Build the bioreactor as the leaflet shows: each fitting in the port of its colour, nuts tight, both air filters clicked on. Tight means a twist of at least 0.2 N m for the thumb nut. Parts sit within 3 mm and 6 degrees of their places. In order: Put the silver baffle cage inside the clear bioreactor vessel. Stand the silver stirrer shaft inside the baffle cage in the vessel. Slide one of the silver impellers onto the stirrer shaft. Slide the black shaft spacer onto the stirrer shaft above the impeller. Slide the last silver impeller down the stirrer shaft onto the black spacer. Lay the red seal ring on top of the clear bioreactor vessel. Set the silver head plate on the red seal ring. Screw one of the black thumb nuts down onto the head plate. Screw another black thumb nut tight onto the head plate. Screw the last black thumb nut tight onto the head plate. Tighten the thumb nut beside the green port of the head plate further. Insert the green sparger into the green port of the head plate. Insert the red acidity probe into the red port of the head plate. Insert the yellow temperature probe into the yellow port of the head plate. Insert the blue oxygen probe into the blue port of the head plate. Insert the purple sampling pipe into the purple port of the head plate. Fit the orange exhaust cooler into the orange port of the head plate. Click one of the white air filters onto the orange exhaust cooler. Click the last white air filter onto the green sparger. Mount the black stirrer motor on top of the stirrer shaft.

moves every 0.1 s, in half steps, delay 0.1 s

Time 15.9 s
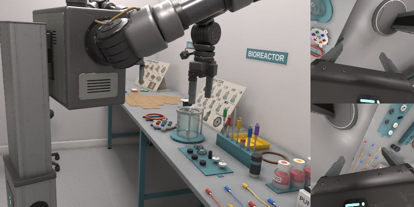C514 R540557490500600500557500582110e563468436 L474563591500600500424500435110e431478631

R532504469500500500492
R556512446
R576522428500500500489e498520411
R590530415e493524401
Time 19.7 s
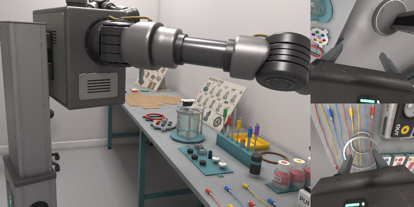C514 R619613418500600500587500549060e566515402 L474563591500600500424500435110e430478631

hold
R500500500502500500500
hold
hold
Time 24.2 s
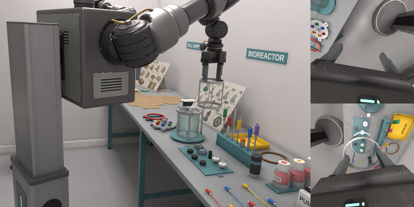C514 R563553567500600501576500565078e554471507 L469562600500600500431500428110e422478636

B545503572
L496498498 B543503569
B538502560
B532502551
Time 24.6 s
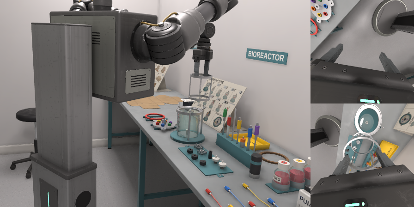C514 R557554606500600500562500579078e560471544 L459563619500600500447500415110e405478643

B523501537
R501496494 L501498494 B512501520
hold
R501494488 L503496490
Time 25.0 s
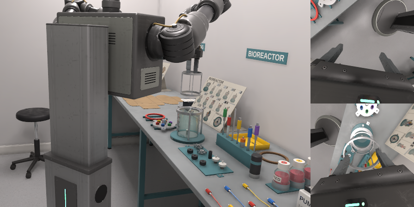C514 R549554627500600499552501586078e560471566 L450563629500600499457500410110e395478646

hold
hold
hold
R500502504
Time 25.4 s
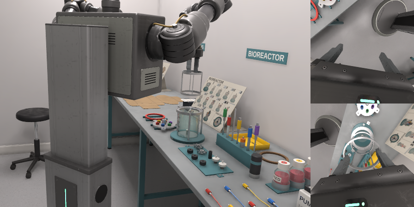C514 R550553625500600500552500585078e560471565 L451562627500600500457500410110e395478646

hold
hold
hold
hold
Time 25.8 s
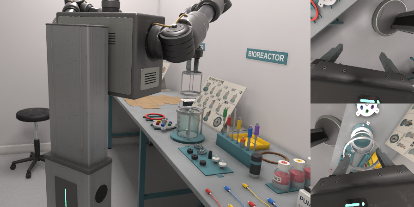C514 R550554626500600500552500585078e561471565 L451563628500600500457500410110e395478646

hold
hold
hold
hold
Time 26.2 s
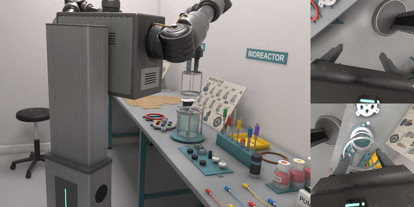C514 R550554626500600500552500585078e561471565 L451563628500600500457500410110e395478646

R500522498500490500500
R500548498500478500500
R500568498500470500500
R502568500500470500500
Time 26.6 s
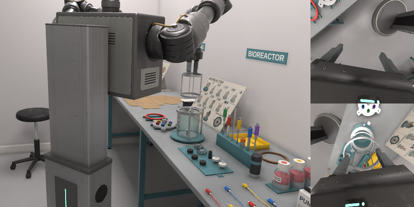C514 R550558625500600500546500589078e561474566 L451563627500600500457500410110e395478646

R500558498500474500500
R500540498500480500500
R498524500502488500500
R498516498500492500500
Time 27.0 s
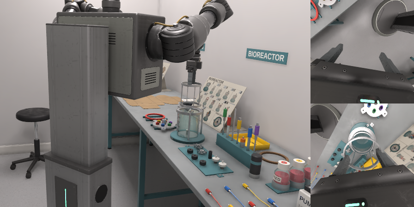C514 R550569625500600500530500595078e563480567 L451563628500600500457500410110e395478646

R500510498
hold
hold
hold
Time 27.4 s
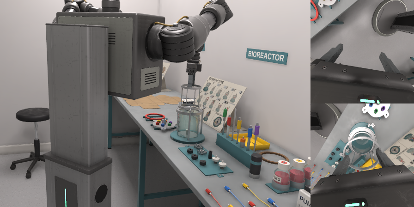C514 R550572625500600500526500596078e564481568 L451563628500600500457500410110e395478646

hold
hold
R500498500
R500496500
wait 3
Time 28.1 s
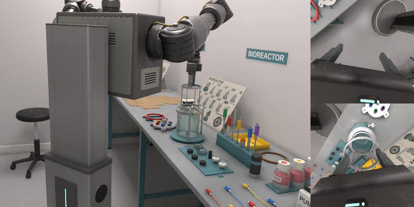C514 R550571625500600500526500596078e564481568 L451563628500600500457500410110e395478646

R498512500500496500500
R498524500500492500500
R500532500500492500500
R502528500
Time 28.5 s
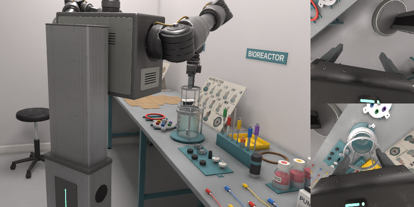C514 R550574625500600500523500597078e564482568 L451563627500600500457500410110e395478646

R500518498
hold
hold
R500524500
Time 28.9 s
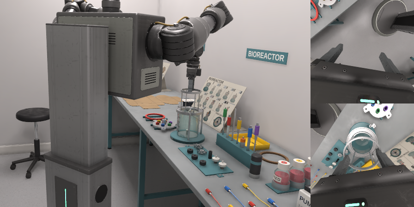C514 R550577625500600500522500597078e564485569 L451563628500600500457500410110e395478646

R500554500
R500584500e500552514
R500592500e498554514
R500596500
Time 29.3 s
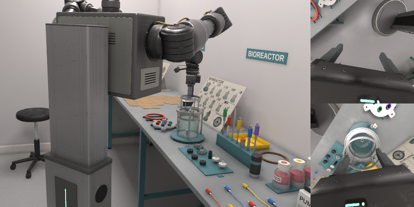C514 R550589625500600500522500597078e564491571 L451563628500600500457500410110e395478646

R498590498
R498572500
R500550500e502550504
R502534500e506542501
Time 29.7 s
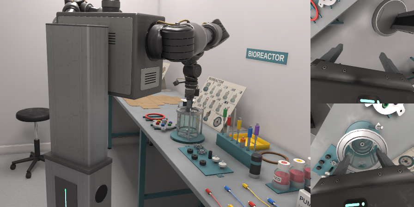C514 R550605625500600500522500597078e563503573 L451563628500600500457500410110e395478646

R502526498e504528500
R500514498
hold
hold
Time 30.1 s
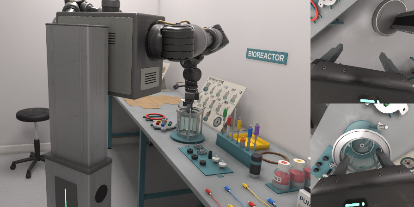C514 R550609625500600500522500597078e564508573 L451563627500600500457500410110e395478646

hold
hold
R498504498
R498502498500500500490
R498500498500500500490
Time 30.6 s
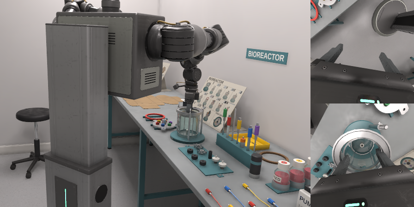C514 R550609625500600500522500597078e564508573 L451563627500600500457500410110e395478646

R500500500500500500490
hold
hold
hold
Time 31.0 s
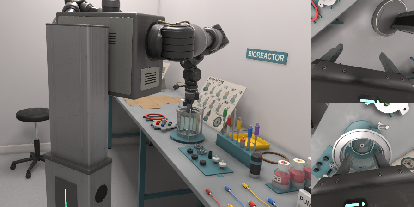C514 R550609625500600500522500597064e564508573 L451563627500600500457500410110e395478646

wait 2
R500478500
R500452500
R500420500
R500404498
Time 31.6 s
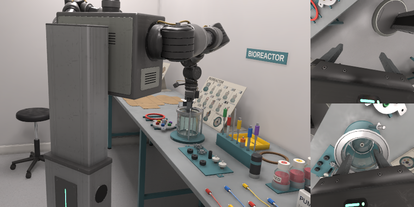C514 R550605626500600500522500597064e564505573 L451563628500600500457500410110e395478646

R500400498
R500410498
R498430500
R500452500
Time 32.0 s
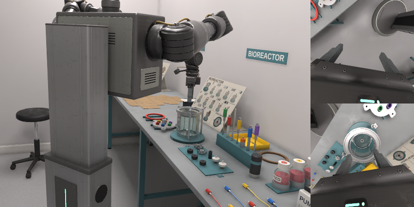C514 R550586625500600500522500597064e566493570 L451563627500600500457500410110e395478646

R500474500
hold
hold
hold
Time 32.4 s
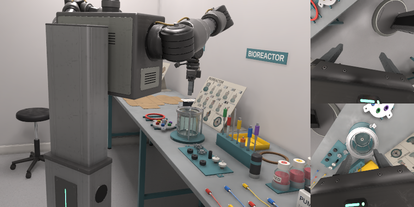C514 R550580625500600500522500597064e566489569 L451563627500600500457500410110e395478646

hold
hold
R500502500
hold
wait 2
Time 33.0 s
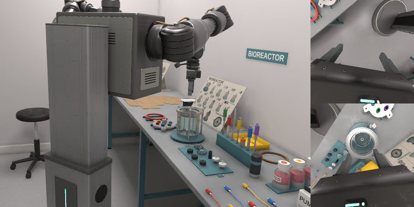C514 R550580625500600500522500597064e565489569 L451563627500600500457500410110e395478646

hold
B500500505
B500500515
R498500500 B500500527
R496500502 B500500537
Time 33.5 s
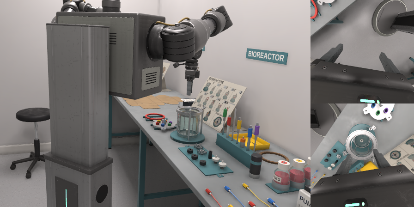C514 R547580628500600500520500598064e564489571 L448563627500600500460500408110e393478645

R494500503 L494500501 B500500546
B500500556
B500500563
R498498500 L498500498 B500500569
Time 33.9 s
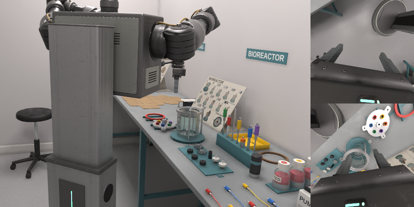C514 R528580641500600500505500600064e555489586 L431563626500600500473500404110e376478636

B499500574
B499500578
B499500581
B499500584
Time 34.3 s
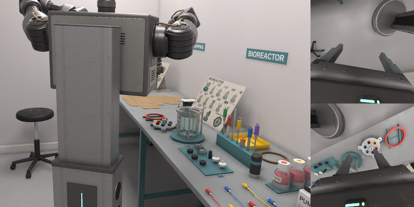C514 R498580654500600500483500599064e536489606 L406563618500600500495500400110e350478617

B499500582
B499500579
B499500576
B499500570
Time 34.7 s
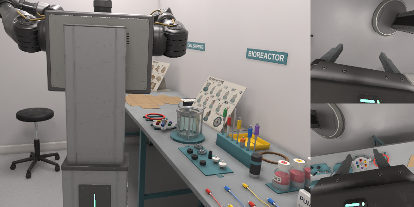C514 R462580660500600500460500592064e511489623 L381563603500600500519500402110e327478589

B499501565
B499501557
B499501547
B499501537
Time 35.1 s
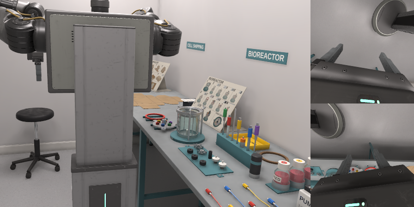C514 R434580659500600500444500583064e488489632 L365563589500600500537500407110e315478563

R504500500 B499501528
L504498502 B499501518
R506500501
B505501501
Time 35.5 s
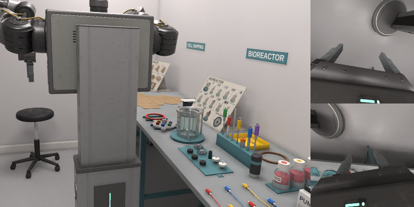C514 R423580657500600500438500579064e477489634 L360563582500600500543500410110e310478551

L502500502 B516501499
L500502504 B527501496
B537500490
B546500488
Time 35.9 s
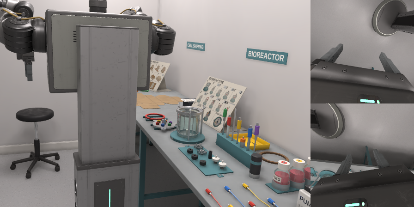C514 R418580663500600500437500578064e473489641 L356562587500600501545501411110e308478553

B555499489
B560499490
B564498491
B566498493
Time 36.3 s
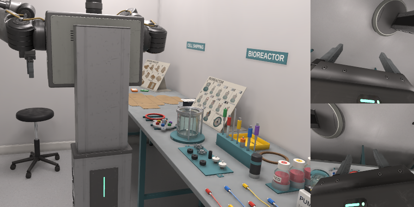C514 R411580687500600500438500578064e466489661 L349563611500600500544500410110e300478575

B567498495
B566498497
B563498498
B557498499
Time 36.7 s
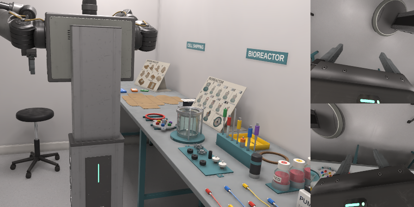C514 R403580714500600500438500579064e458489687 L339563638500600500543500410110e291478603

B551498501
B542498502
B534499503
B523499503
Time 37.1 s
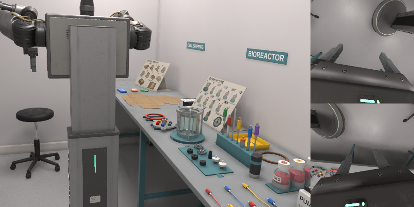C514 R397581733500600500439500579064e451489708 L333563658500600500543500410110e284478625

B512499503
B503499500
B500499494
B499499486
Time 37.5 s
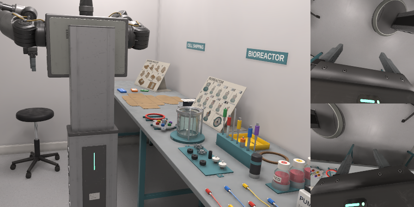C514 R395580737500600500438500579064e448489714 L331563662500600500543500410110e282478630

B500499478
B500499472
R504502504 B500499465
L502500502 B500499459
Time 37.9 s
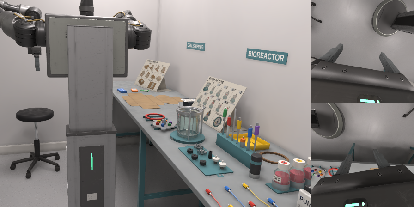C514 R405580739500600500444500583064e455489712 L336563668500600500537500407110e284478638

B500499453
L504498498 B500499448
B500499443
B500499438
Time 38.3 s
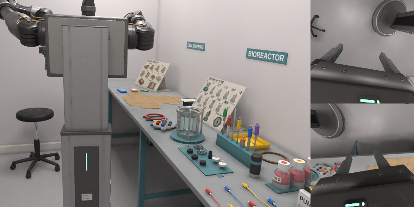C514 R427580740500600500456500590064e472489707 L349563679500600500524500403110e292478656

R502500500 B500499433
B500498428
B499498424
R504500498 B499498422
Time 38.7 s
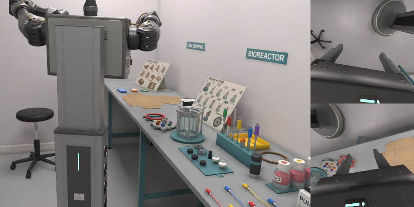C514 R457580736500600500475500597064e494489696 L369563693500600500503500400110e308478681

Re500494498 L502500500 B499498419
B500498415
B500498414
B499498415
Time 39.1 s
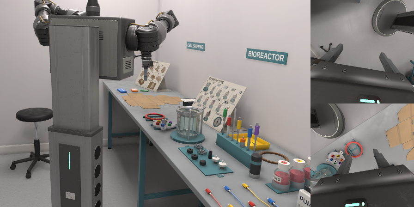C514 R492580724500600500499500600064e517488676 L395563704500600500479500402110e333478706

B499498414
B499498413
B499498413
B499498414
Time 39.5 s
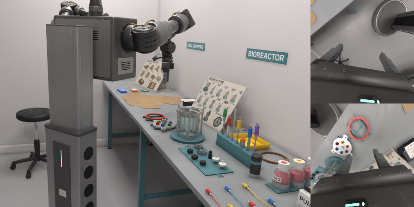C514 R524580703500600500524500597064e536488650 L425563708500600500455500411110e366478726

B499498415
B498498419
B498498421
B498498423
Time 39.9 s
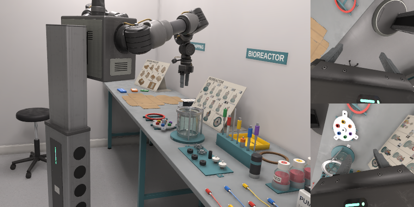C514 R549581676500600500547500588064e548488621 L455563704500600500435500424110e401478736

B498497427
B498497432
B498497436
B498497441
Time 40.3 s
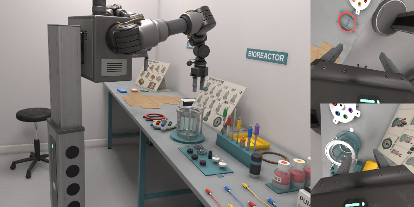C514 R565580647500600500565500576064e552488594 L478563695500600500420500440110e434478738

R498498502 B498497446
L496498500 B498497452
B498497458
R500500502 L498500502 B498497464
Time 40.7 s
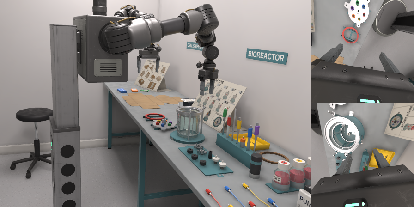C514 R572580626500600500576500565064e551488573 L494563686500600500412500453110e458478735

B499497471
R498500502 B499497477
B499497484
R498500504 L498500502 B499497492
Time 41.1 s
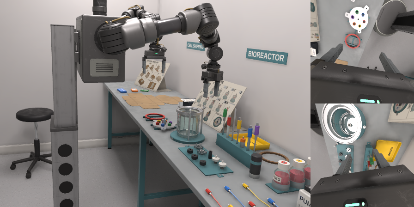C514 R574580614500600500581500559064e549488562 L501563680500600500408500460110e470478731

hold
hold
hold
hold
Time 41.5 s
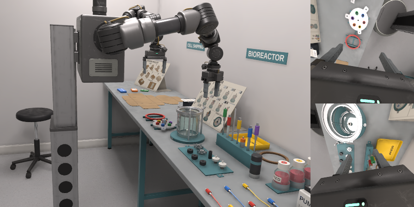C514 R574580613500600500581500558064e548488561 L501563680500600500408500461110e472478731

hold
R512494483500500500495 B500500500
R526488467500500500484
R545486441
